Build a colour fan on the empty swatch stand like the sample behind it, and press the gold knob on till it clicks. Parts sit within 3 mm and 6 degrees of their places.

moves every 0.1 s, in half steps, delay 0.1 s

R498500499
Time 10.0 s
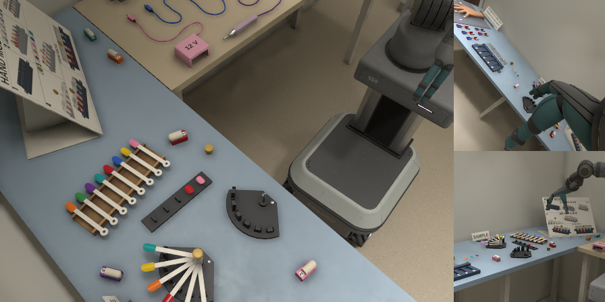C557 R598646384500600500437500423081t513490603i518589604m503590605e635605481

B503500500
B512499500
B524497500
B535496500
B545495499
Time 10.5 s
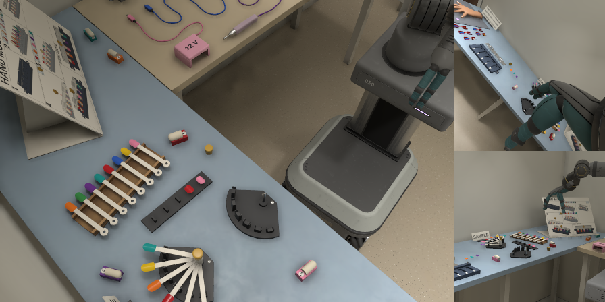C557 R593646379500600500437500423081t513490603i518589604m503590605e632605477

B554494499
B562493500
B566492500
B568492499
B568492499
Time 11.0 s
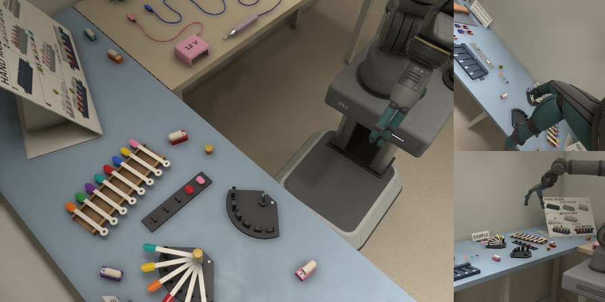C557 R571646358500600500437500423081t513490603i518589604m503590605e612605457

B567493500
B562493500
B555494499
B546495499
B537496500
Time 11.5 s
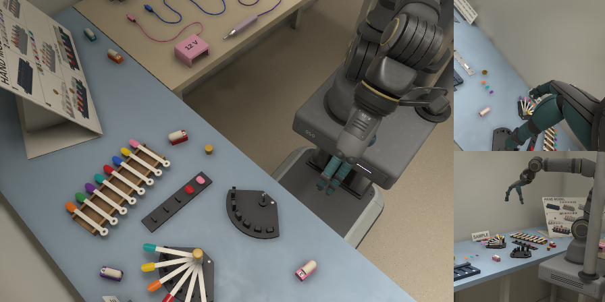C557 R547646336500600500436500423081t513490603i518589604m503590605e588605434

B526497500
B514498500
hold
hold
hold
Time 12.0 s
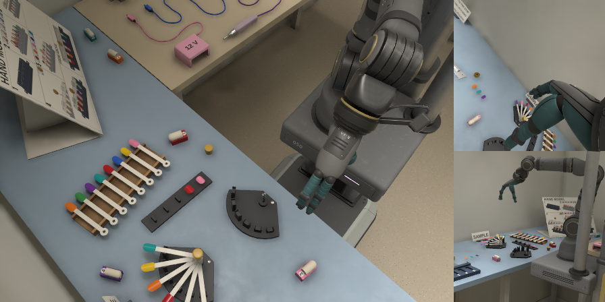C557 R541646329500600500436500423081t513490603i518589604m503590605e579605426

hold
R496502499
R487506502t500506501i500494501m500494500
R475514506t500511501i500489501m500488500
R447530511t500511501i500488501m500488500
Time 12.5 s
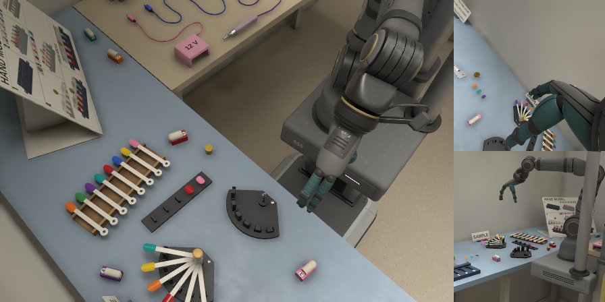C557 R540647330500600500436500423080t513493604i518585605m503586605e579605426

R422546517t500512500i500489500m500488500
R394562524497502501500t500511500i500489500m500488500
R374576527t500512500i500490500m500488500
R362582529t500512500i500489500m500488500
R355588531499502502500t500511500i500488500m500488500
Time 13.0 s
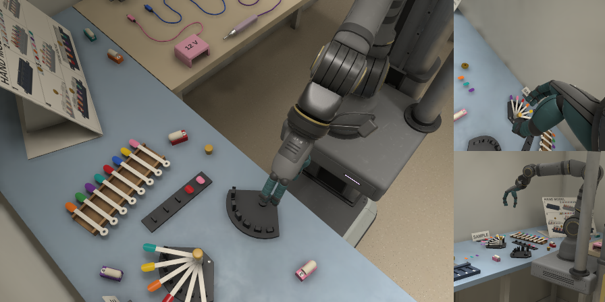C557 R523657333500600499436499423043t513511605i518567606m503566605e577604424

R353588532499504502500t500510500i500494500m500495500
R352588534t500503500i500494500m500495500
R352588534499504504500t500504500m500496500
R352588534t500505499i500495499m500497499
R350588534499504504500t502519494i499487496m500494498
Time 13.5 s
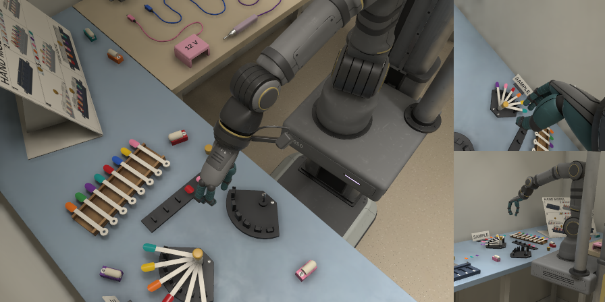C557 R495674339500600499435499424022t513521605i518556606m503556605e569603410

R351586532497504503500t500503499i500497499m500499499
R351588532t500496501i500503501m500501501
R353588531497502503500
R353590531497502503500
R358588530
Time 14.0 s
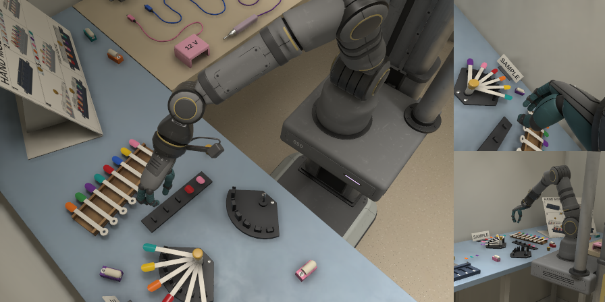C557 R466692346498600498433497426017t513525604i517554605m503555605e551610391

R367580527495502502500i500501500
R386570523
R414554516
R439538510
R466520505
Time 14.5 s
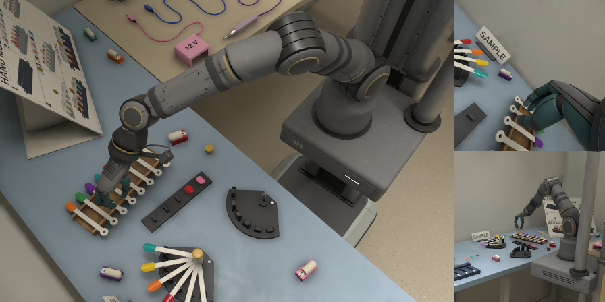C557 R442706351497600497432496426019t513524604i517555605m503555605e530626386

hold
hold
hold
hold
R504512499
R509524499
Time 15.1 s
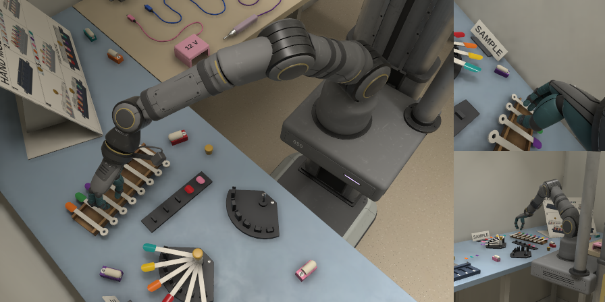C557 R439708351497600496433495426019t513524604i517555605m503555605e527630387

R515542499
R520552499500502500500
R519554500
R517550500
R511540500
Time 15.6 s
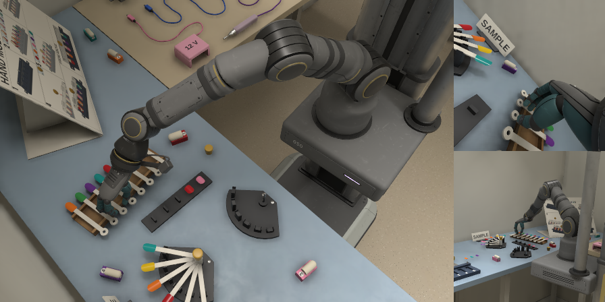C557 R442716351497600496432495427019t513524604i517555605m503555605e526631387

R506532500
R502520501
hold
hold
hold
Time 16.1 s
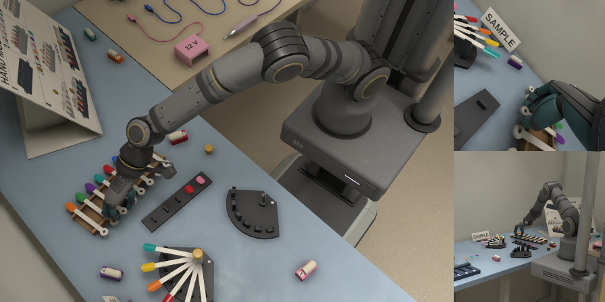C557 R443721351497600496432495427019t513524604i517555605m503555605e524632388

hold
Rt500505500i500495500m500495500
hold
Ri500495500m500494500
Rt500501500i500499500m500499500
Rt500505499i500497499m500499499
Rt500508497i500496498m500498498
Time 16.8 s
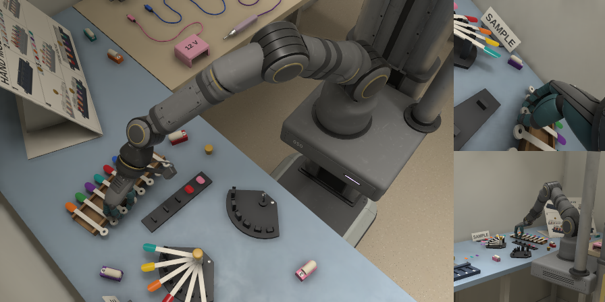C557 R444721351497600496432495427013t513526605i518551606m503551606e524632388

R500492500
R500480500t500508498i500495499m500496499
R500464500
R504448499500496500500e521476495
R521442501500482500500e524470504
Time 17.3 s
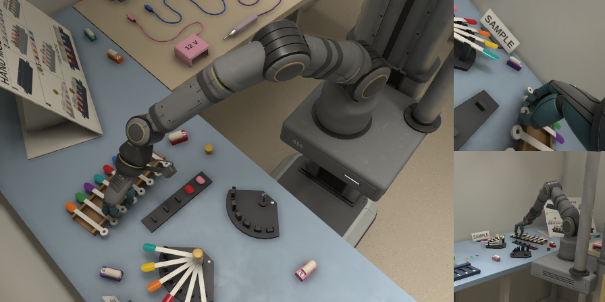C557 R444719351497600496432495427011t513527604i518550606m503551606e525631388

R545450505500460500500e522466516
R571462508500440500500
R588472510500424500500
R598478511500416500500
R600480510499412497500
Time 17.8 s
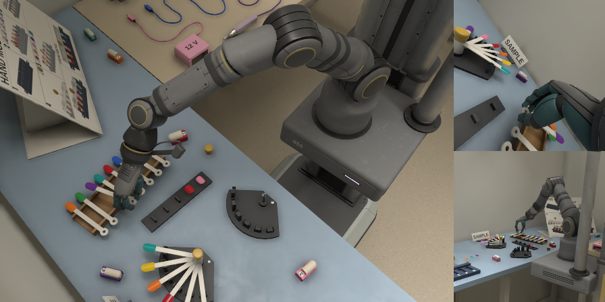C557 R453710352498600495453495412011t513527605i518550606m503551606e529625391

R602480511499412497500
R602480511499412497500
R602480511501412498500
R604480512501412498500
R604480512501412496500
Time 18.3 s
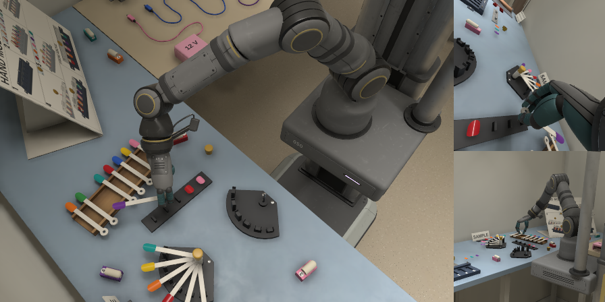C557 R472706354501600495510495401011t513527605i518550606m503551606e532621395

R602480511501410496500
R603480509501410496500
R603482509501410498500
R603486509501412498500
R604494512503412499500
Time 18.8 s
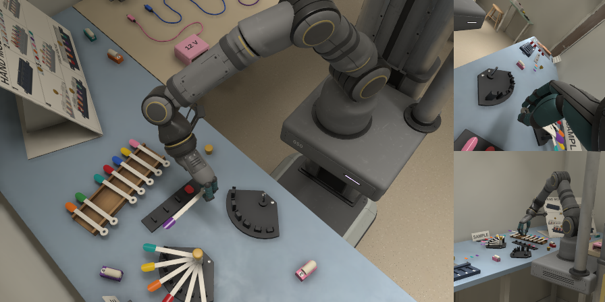C557 R493702356504600497565495424011t513527605i518550606m503551606e536617395

R602504511503412499500
R603516509503410499500
R597522509501416498500e528492476
R588526508501424498500
R572522507501438498500
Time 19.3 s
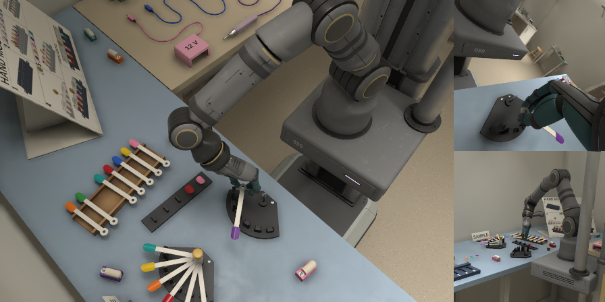C557 R513704358505600501596495473011t513527605i518550606m503551606e542614393

R553516506503454499500
R532510505502472501500
R516504503500486500500t501507498
R506502500500494500500
hold
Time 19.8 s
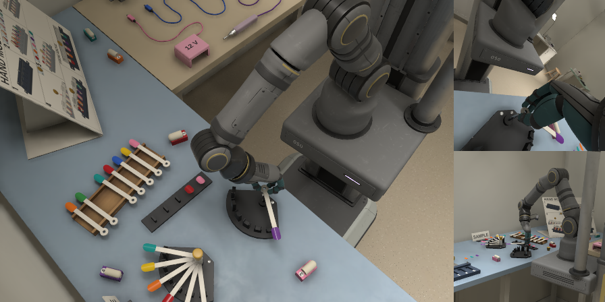C557 R523707360505600503600495504011t513527605i518550606m503551606e545613390

hold
hold
R500508500501502498500
R500518500501504498500
R500524500
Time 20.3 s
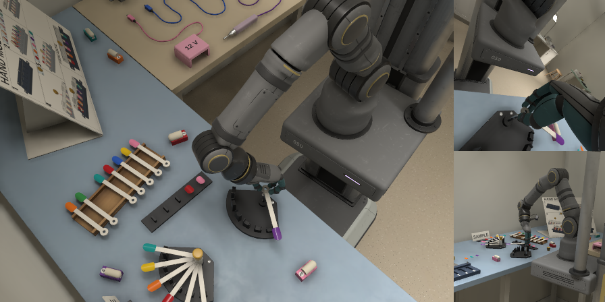C557 R524707360505600503600495505011t513527605i518550606m503551606e545614390

R499524497
R499520497
R498518499
R500512500
hold
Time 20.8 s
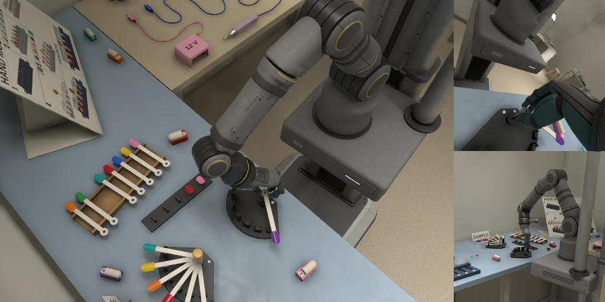C557 R524711359506600503600494503011t513527605i518550606m503551606e543615389

hold
hold
R500506500
R498514499
R497522501
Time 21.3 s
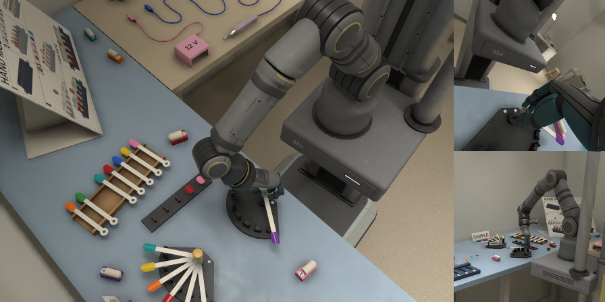C557 R524713359505600503600494503011t513527605i518550606m503551606e543616388

R497526501
R500530500
R500530500
R500528500
R497524501
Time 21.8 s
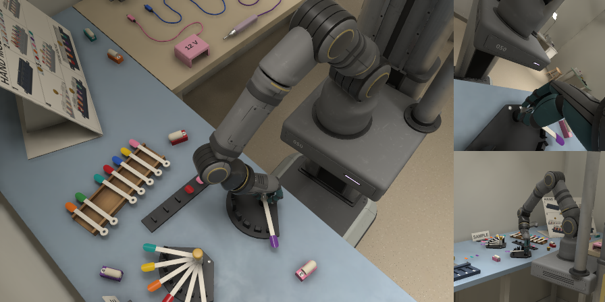C557 R524718359506600503600494503011t513527605i518550606m503551606e540618387

R498516499
hold
hold
hold
Rt500506499i499496499m500498499
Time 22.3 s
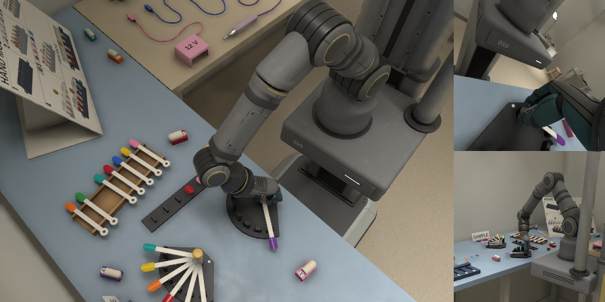C557 R524721359506600503600494503011t513527605i518550606m503550605e539619386

Rt500502500i500499500m500499500
Rt500499500i500501500m500501500
Ri500501500
Rt500498499i500502499m500503500
Rt500498500i500502500m500503501
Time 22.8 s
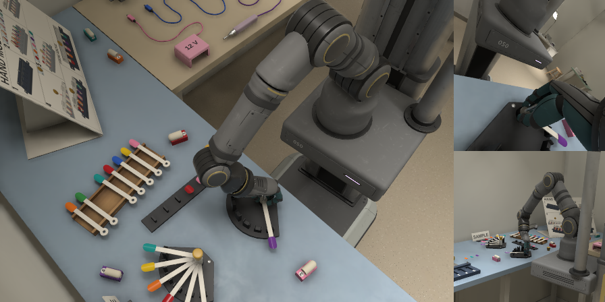C557 R524721359506600503600494503014t513525605i518552606m503551605e539619386

Rt500494500i500507500m500507501
Rt500495500m500506500
hold
hold
hold
Rt499500500
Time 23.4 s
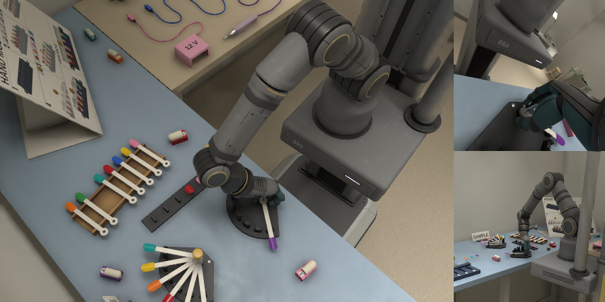C557 R524721359506600503600494503027t513520604i518559606m503559605e539619386

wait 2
R499488502t500501500i500498500m500499500
R499474502t501505499i500495499m500498499
R499454502t500502500i500496500m500497500
R499440502499502497500t500502500i500498500m500499500
R496432501499506497500t500505499i500496499m500498500
R488434504501512498500t499500500i500499500m500499500
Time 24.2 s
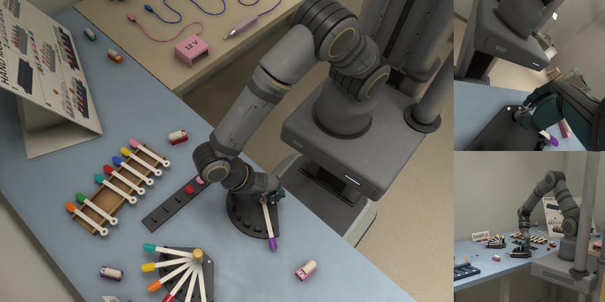C557 R524715359506600503600494503021t513522604i518555606m503556605e541617388

R469448510500532500500t500503499i500497499m500498499
R448466520500554500500t500499501i500502500m500499500
R434480525500572500500
R424486528498580499500
R422488529499584502500
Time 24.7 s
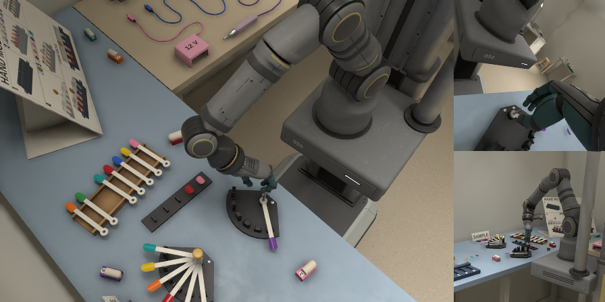C557 R517706362506600501598494479018t513524604i518554605m503555605e543614393

R421488531499586502500
R421490531499586502500
R421490531499586502500
R422494529499586502500
R422498529499586502500
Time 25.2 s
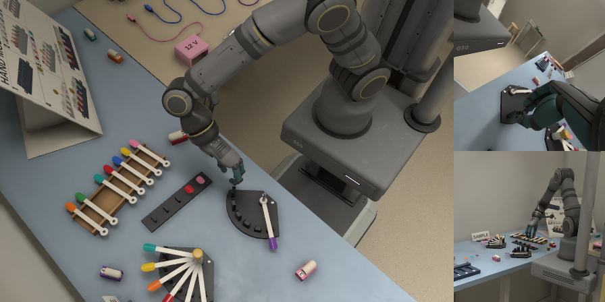C557 R502704367505600497570494429019t513524605i518555605m503555605e541613399

R422504529499584502500
R422512529499584502500
R423518530499584502500
R423524530499586502500
R422526529499586502500e494504500
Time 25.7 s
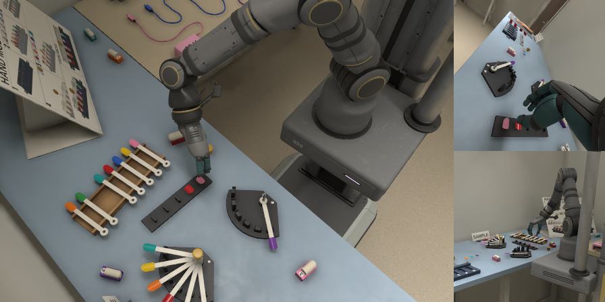C557 R487705373502600495520494402019t513524605i518555605m503555605e540613403

R422526529500586500500
R422526528500584500500
R424526528501584503500
R431524526501576503500
R441522523501568503500
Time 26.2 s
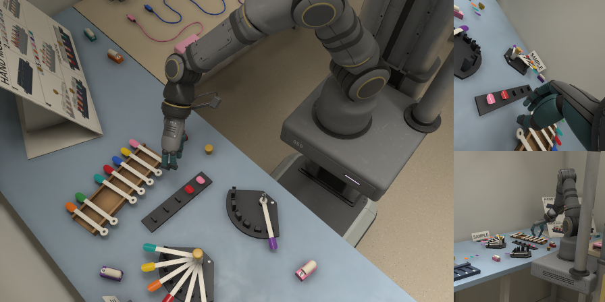C557 R471710379499600494462494407019t513524605i518555605m503555605e538614403

R456516516502550501500
R469510510502536501500
R482506504
hold
hold
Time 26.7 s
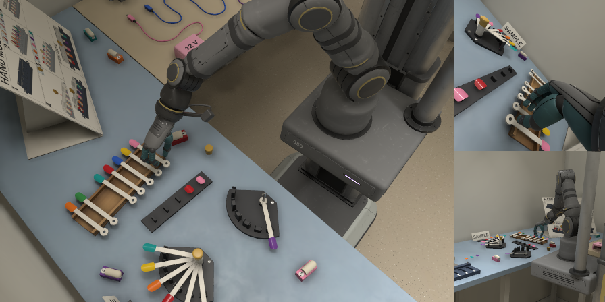C557 R462713382496600496433495426019t513524605i518555605m503555605e537615402

hold
hold
R506506502
R509512503
R517522506500502500500
R521530505
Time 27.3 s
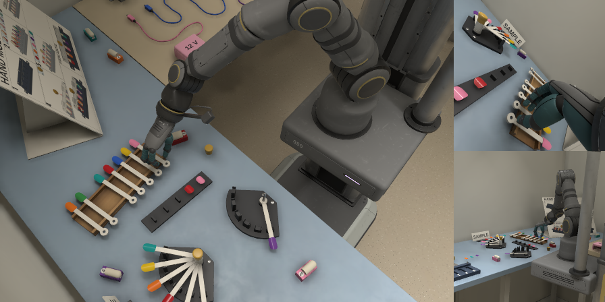C557 R463714382496600496432495426019t513524605i518555605m503555605e537615402

R519532507
R511530504
R506526502
R503520499
R500514500
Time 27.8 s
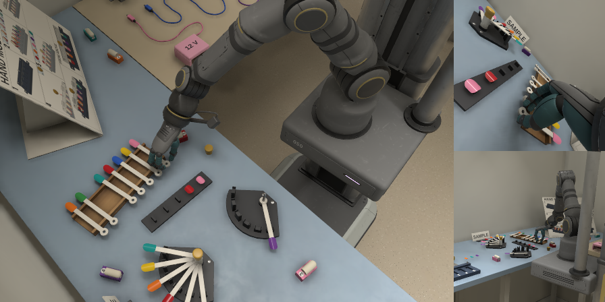C557 R466720383496600496432495427019t513524605i518555605m503555605e535616402

R500506500
hold
hold
Rt500504500i500498500m500497500
Rt500506500i500496500m500495500
Rt500506500m500495500
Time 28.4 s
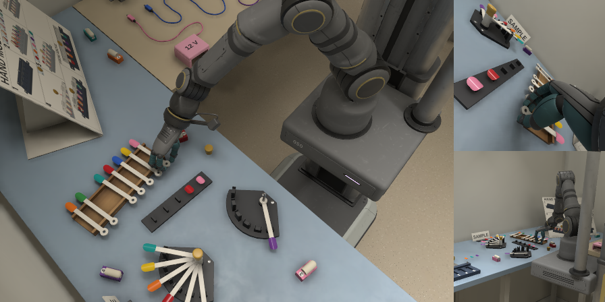C557 R466721383496600496432495427016t513526605i518554605m503553605e534617402

Rt500501500i500496500m500499500
Rt500505498i500499499m500499499
Rt501509497i500497499m500498499
R500498500
R500488500t500507498m501497499
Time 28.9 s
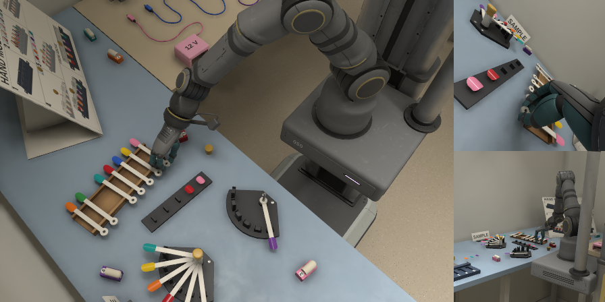C557 R466721383496600496432495427012t513528604i518552605m503552605e534617402

R500472500i499496499
R503454497500496500500
R510440495500490500500
R531442485498468499500
R555450477498446499500
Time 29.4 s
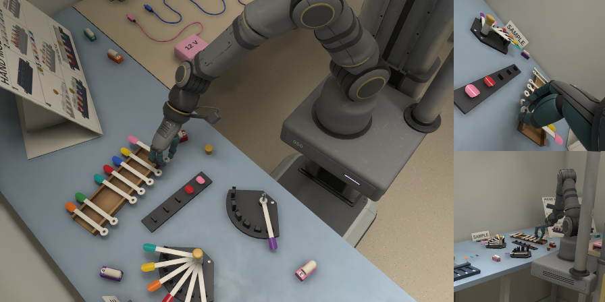C557 R467714383496600496434495425011t513528604i517552605m504552606e538614403

R575460469499426497500
R585466464501416498500
R589468464501410498500
R592468463501408498500
R592472463501408498500
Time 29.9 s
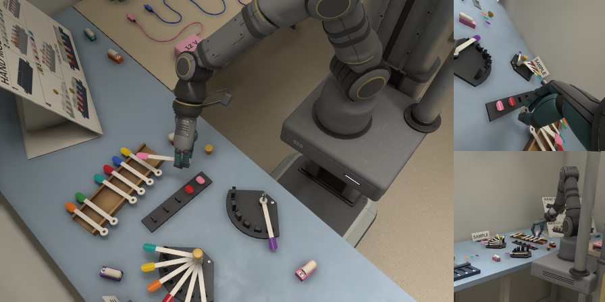C557 R481706377499600495478495403011t513528604i517552605m504552606e544611404

R592476463501408498500
R591486460501408496500
R591496460501408496500
R591504460501408496500
R592510463499408497500
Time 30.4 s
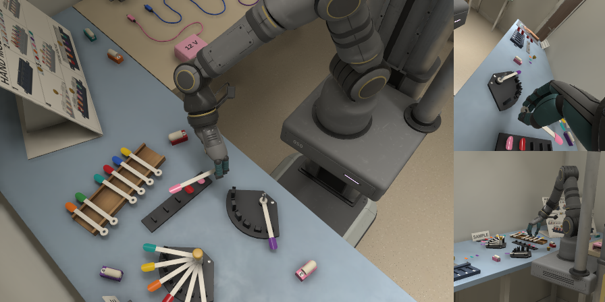C557 R499703369503600496539495408011t513528604i517552605m504552606e546610403

R592514463499408497500
R590514462501410498500
R583514464501418498500
R573512469503428499500
R555510477501444498500
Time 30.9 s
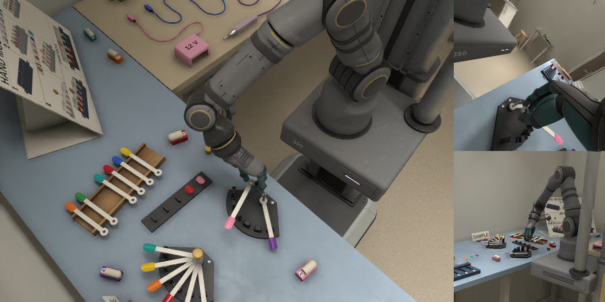C557 R517706362505600499585495447011t513528604i517552605m504552606e546610398

R538506484501460498500
R520502490
R510500495500490500500i500496499m500496498
hold
R500500500
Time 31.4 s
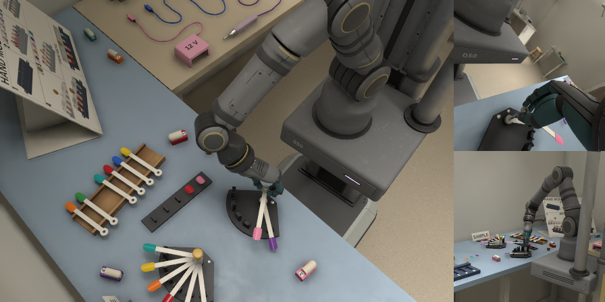C557 R524707360506600500594495467011t513528604i518552605m504552605e546611395

hold
hold
hold
R498508499501500498500
R498518499503502497500
R498524499
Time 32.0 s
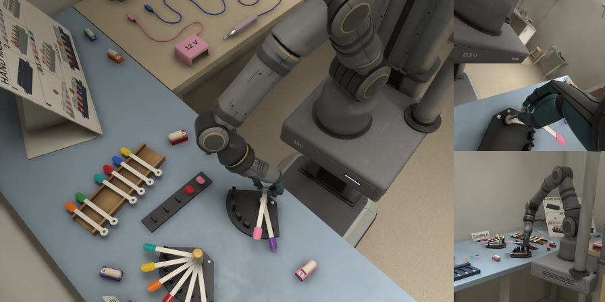C557 R524707360506600501594495467011t513528604i518552605m504552605e546611395

R500526500
R500522500
R500518500
hold
hold
